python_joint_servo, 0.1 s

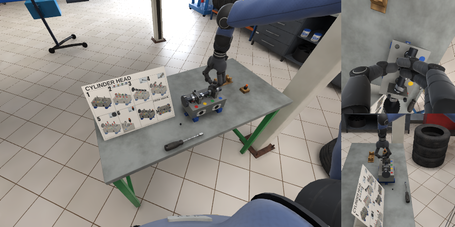R joints 116 48 -130 99 -67 13 -68, 780 -405 975, 0 0 -100, -90 -44 -1, 0, tips 0 -11 158, 15 6 157, -15 14 161. Torso joints 728. Base. Head -12 49. Camera 133 -24 1540, 64 -13 -76, -21 -98 0
arm.servo_j([2.025, 0.829, -2.272, 1.734, -1.168, 0.234, -1.180])
arm.gripper.move(0.000)
arm.move_thumb(0.000, -0.011, 0.158)
arm.move_index(0.015, 0.006, 0.157)
arm.move_middle(-0.015, 0.014, 0.161)
torso.move(0.728)
base.move(0.000, 0.000, 0.000)
head.move(-0.209, 0.855)

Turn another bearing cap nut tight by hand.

arm.servo_j([1.997, 0.849, -2.224, 1.736, -1.202, 0.213, -0.762])
arm.move_thumb(0.000, 0.001, 0.150)
arm.move_index(0.015, 0.000, 0.153)
arm.move_middle(-0.015, 0.000, 0.153)
